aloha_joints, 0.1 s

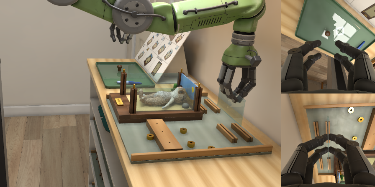R joints 2 16 42 45 136 127 -46, 601 -215 141, 2 1 -100, -100 1 -2, 0, tips 18 -5 146, 18 7 146, -18 6 146, -18 -6 146. L joints 40 -8 71 40 126 138 -153, 405 476 156, -8 -4 -100, 50 -87 0, 32, tips 19 24 147, 18 -24 146, -18 -24 147, -18 24 147. Torso joints 847. Base. Camera 108 -1015 455, 25 91 -34, 97 -24 7
[0.702, -0.145, 1.245, 0.703, 2.203, 2.417, -2.674, 0.25, 0.019, 0.024, 0.147, 0.018, -0.024, 0.146, -0.018, -0.024, 0.147, -0.018, 0.024, 0.147, 0.039, 0.274, 0.730, 0.789, 2.365, 2.210, -0.809, 0.00, 0.018, -0.005, 0.146, 0.018, 0.007, 0.146, -0.018, 0.006, 0.146, -0.018, -0.006, 0.146, 0.847, 0.000, 0.000, 0.000]

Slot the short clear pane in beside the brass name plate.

[0.703, -0.149, 1.248, 0.705, 2.203, 2.418, -2.676, 0.25, 0.019, 0.023, 0.147, 0.018, -0.023, 0.146, -0.018, -0.024, 0.147, -0.018, 0.024, 0.147, 0.034, 0.070, 0.862, 0.989, 2.390, 2.280, -0.753, 0.00, 0.018, 0.020, 0.129, 0.018, -0.030, 0.120, -0.018, -0.031, 0.119, -0.018, 0.029, 0.121, 0.847, 0.000, 0.000, 0.000]
